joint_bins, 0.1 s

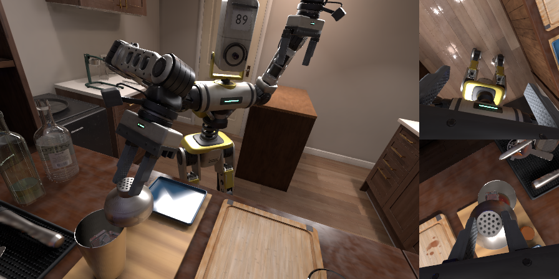R joints -32 131 34 78 -86 84 76, 505 -496 1205, 23 -47 -85, -90 -44 0, 36. L joints 160 5 -121 56 158 -115 48, 338 50 1403, 0 0 -100, 0 -100 0, 110. Torso joints 442. Base. Camera 806 -524 1465, -74 46 -48, 47 87 11

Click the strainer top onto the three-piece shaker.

129 125 127 125 128 127 121 60 128 128 128 128 128 128 128 255 128 128 128 128
